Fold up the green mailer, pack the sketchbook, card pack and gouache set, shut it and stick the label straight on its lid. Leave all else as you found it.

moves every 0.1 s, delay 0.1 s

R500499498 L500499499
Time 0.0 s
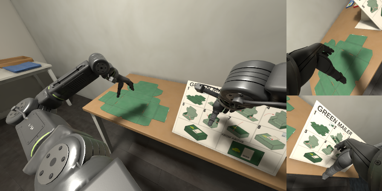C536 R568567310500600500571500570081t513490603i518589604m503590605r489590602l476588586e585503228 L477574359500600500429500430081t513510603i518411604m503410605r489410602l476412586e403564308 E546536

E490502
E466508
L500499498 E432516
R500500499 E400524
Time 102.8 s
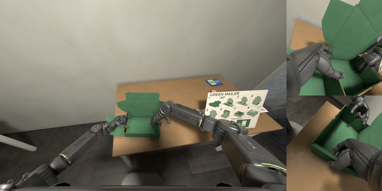C547 R527667328527595485404528504021t513523604i518555604m503559604r490558602l477554592e588596288 L472659333596529497498497400047t514500604i513418605m505463563r492466555l482467550e407615249 E500547

R505507498 Li497500499
R505507498t505534483i499484494m501490497 Li496500499
Lm501500500
R503506498500500498500t505530485r500497500
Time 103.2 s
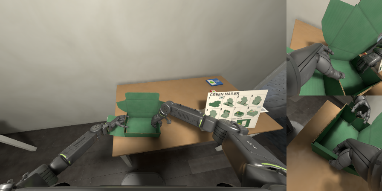C547 R529668328529595485405530504012t513529602i517552603m504555603r490555601l477554592e588596287 L472659333596529497498497400046t514500604i513420604m505463562r492466555l482467550e407615249 E500547

Lt497499499
Ri500485495m500494499l500498500
R501503498t504525487r500498500
Lt496500500i497499500
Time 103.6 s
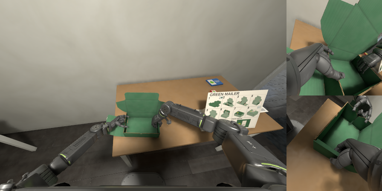C547 R529668328530594485405531504006t513533601i517550603m504552603r490554601l476554592e588596287 L472659333596529497498497400046t515500604i512420604m506463562r492466555l482467550e407615249 E500547

Rt504526486i499484494m500493498r500497500l500498500
R501504498
Rt504527486i500483494m500492497r500497499l500498500 Lm499500500
Li498499499
hold
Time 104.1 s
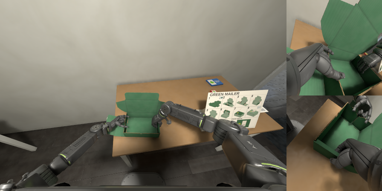C547 R529668328530594485405530504006t512533602i515550604m504552604r489552601l476551592e588596287 L472659333596529497498497400047t514500604i512419605m506463562r492466555l482467550e407615249 E500547

Rt504526486i500485493 Lt497499500i498500499
R502505498498500503500t502514495i500492498m500497499r500499500
R503506498497501508500t499500500i499500500m500501500r500501500
R504507497496501513500t500499500i500501500l500501500
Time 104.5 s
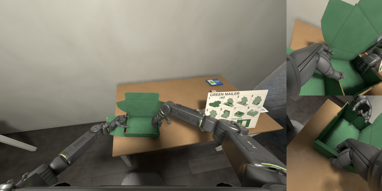C547 R529668328529595485405530504006t513532602i517549604m504551603r489552601l476550592e588596287 L472659333596529497498497400046t515500604i512420604m505463562r492466555l482467550e407615248 E500547

R504508497495501515500t500499499i499502500m500503500r500502500l500503500 Lt496498500
R504506497495501516500t500499499i500502500r500503500
R504505498495501516500m500502500l500502500 Li497498500
R503504498496501514500t500499500m500501500r500501500
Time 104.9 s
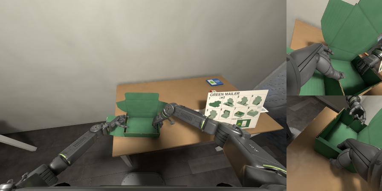C547 R529670327514597479401515504010t512531602i516552604m504554603r489554601l476553592e589599284 L472659333596529497498497400046t515500604i513420604m505463562r492466555l482467550e407615248 E500547

R502505499497501511500m500499500r500499500
R502506499497500508500m500498500
R502507499497500507500t500498501l500501500
R503509498497501507500t500497501l500503500 Li498500500
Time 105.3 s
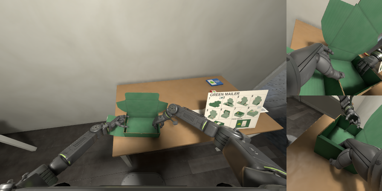C547 R529671327500597476400501504011t512530602i517553604m504554603r489555601l476554592e590601282 L472659333596529497498497400046t514499604i512418605m505463562r492466555l482467550e407615248 E500547

R504510498497501507500t500497501e496504499
R505510498e497504500 Lt497500500i498501500m501500500
R506510498496501503500
hold
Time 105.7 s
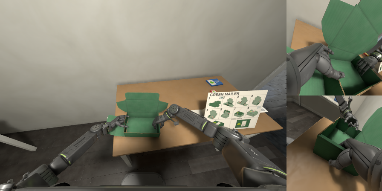C547 R529671327494597476400494503014t512526603i517553604m504553603r489554601l475556592e589602282 L472659333596529497498497400045t514498604i513418605m505463562r492466555l482467550e408615249 E500547

Li498502499
Rt500501500
hold
Rt500500501i501499501m500500502r500499501l502496500
Rt500502501i501498501m500498502r500497501l502495500 Lt496501500
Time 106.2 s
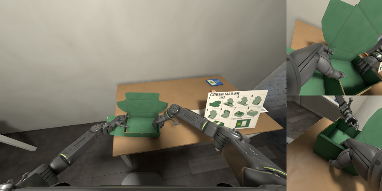C547 R529671327494597477400494502014t512526603i517553604m504553604r489554601l475556592e590602282 L472659333596529497498497400044t514499604i513420604m506463562r492466555l482467550e408615249 E500547

Ri501497501l502495500 Lm499500500
Rt500504500i500496500m500496500r500496500 Li497499500
Rt501504499i500498499m500500499r500495500l501497500
Rt501512496i500495498m500498499
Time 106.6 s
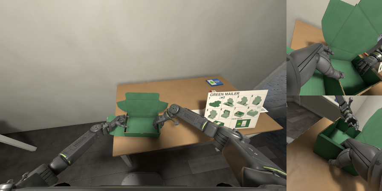C547 R529671327494597477400494502010t512527605i518549606m504550605r489551602l476551592e590602282 L472659333596529497498497400046t514499605i513419604m505463562r492466555l482467550e408615249 E500547

Rt502518492i499492496m500497498r500497500 Lt496501499
Rt502517493
R505509498t502519492i499493497
Rt503520491i500492497m500498499r501496499
Rt503521491
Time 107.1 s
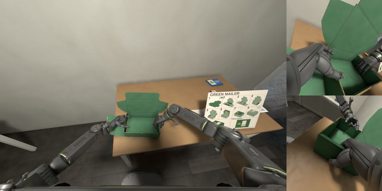C547 R529671327495597477400495501005t513530603i517547604m504548604r490547602l475548592e590601282 L472659333596529497498497400046t514499604i513419605m505463562r492466555l482467550e407615249 E500547

Rt503522491i500490497m500496499l502498500
Rt502520492i500491497m500497499
Rt501510497i500496499m500499500r500498499l501500500
Rt500500499i500500499m500501500r500501500l500501500
Rt500499500i499502500m500502500l500502500 Lm501500500
Rt500499500i500502500m500503500r500502500l500503500
Rt500499500i500503500m500503500r500503500l501504500
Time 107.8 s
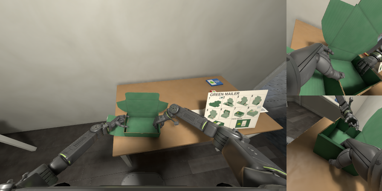C547 R529671327494597477400494502009t513527604i517548604m504549604r490548603l474548592e590602282 L472659333596529497498497400046t514499604i513419605m505463562r492466555l482467550e407615249 E500547

Rt500498500i500504500m500504500r500504500l501505500
Rt500497499r500504500l501504500 Li497500500
Lt497500500
Rm500501500
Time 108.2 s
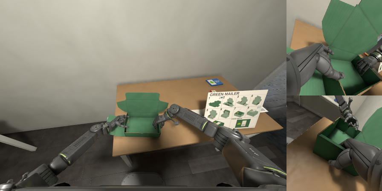C547 R529671327493597477400494502015t512525604i517552604m503553604r490552602l474553592e589602282 L472659333596529497498497400046t514500604i513420605m506463562r492466555l482467550e407615249 E500547

Rt500499500i500502500m500502500r500504500l502505500
R503506498496502500500t500499501i500503501m500503501r500505500 Li497500499
R503502498497502498500t500499501 Lm499500501
R502498498499502496500t500499501i500502501m500502501r500502500l502502500
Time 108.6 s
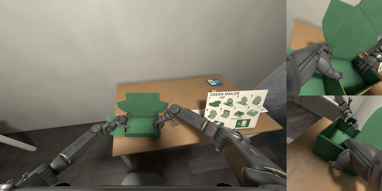C547 R529671327494597477400494503019t512523604i517554605m503555604r490556602l474557592e589602282 L472659333596529497498497400046t514500604i513420605m506463562r492466555l482467550e407615249 E500547

R501495498500502495500i500501500l502501500
R499480498503503495500 Lt497499500i497498499
R498460500506506496500i500501500
R495449501508507496500 L501502498i497497499
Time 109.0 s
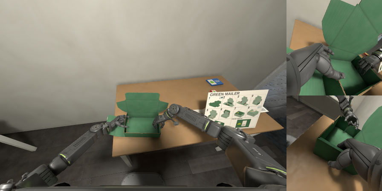C547 R529667326499598479400500505021t512522604i517556605m503556605r490557602l476558592e592600281 L472658333596529497498497400045t514500604i513421605m505464563r492466555l482467550e406615248 E500547

R492451501508508497500 L502502498i496496499
R486462501507509497500 L503502499
R479474501506512497500 L503501499t497499500
R469486502506515496500e493497508 L503497499503502503500m500500499
